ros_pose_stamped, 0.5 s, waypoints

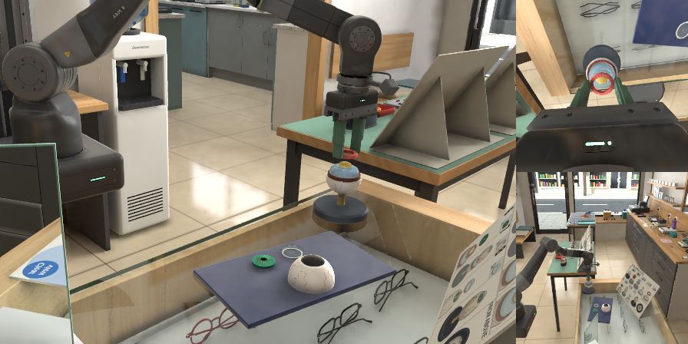R 568 413 942, 0 0 -100, 0 -100 0, 45. Camera 1195 -416 1264, -69 64 -35, 67 74 4
pose: {position: {x: 0.5680, y: 0.4134, z: 0.9417}, orientation: {x: 1.000, y: 0.000, z: 0.000, w: 0.002}}
gripper: {position: 0.0451}

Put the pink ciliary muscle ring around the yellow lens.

pose: {position: {x: 0.5686, y: 0.4136, z: 0.9266}, orientation: {x: 1.000, y: 0.001, z: 0.000, w: 0.002}}
gripper: {position: 0.0413}
